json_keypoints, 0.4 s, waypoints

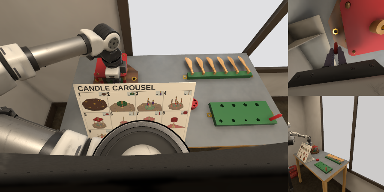R 601 100 153, 0 0 -100, 100 -4 0, 13. Base. Head -2 60. Camera 236 -2 652, 50 -2 -87, -3 -100 0
{"arm": {"points": [601.9, 99.8, 272.7, 585.1, 100.8, 152.8, 617.7, 99.6, 152.7]}, "base": [0.0, 0.0, 0.000], "head": [-0.033, 1.047]}

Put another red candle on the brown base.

{"arm": {"points": [607.8, 137.4, 223.6, 597.6, 139.2, 103.6, 617.6, 139.2, 103.6]}, "base": [-0.1, -0.1, 0.000]}
